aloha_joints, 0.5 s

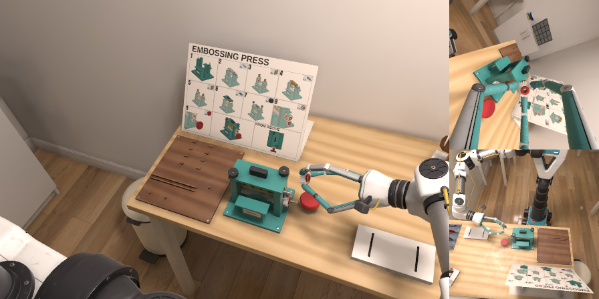R joints 60 71 -62 93 148 -67 -33, 537 -231 176, 7 93 -36, 79 17 60, 27, tips 0 -18 197, 18 12 199, -17 11 199. Torso joints 373. Base. Camera -16 -380 936, 55 37 -75, 47 -88 -9
[1.039, 1.247, -1.087, 1.623, 2.578, -1.169, -0.576, 0.15, 0.000, -0.018, 0.197, 0.018, 0.012, 0.199, -0.017, 0.011, 0.199, 0.373, 0.000, 0.000, 0.000]

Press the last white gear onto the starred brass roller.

[0.793, 0.855, -0.855, 0.986, 2.659, -1.654, -0.753, 0.26, 0.000, 0.015, 0.183, -0.031, -0.017, 0.170, 0.032, -0.017, 0.170, 0.373, 0.000, 0.000, 0.000]
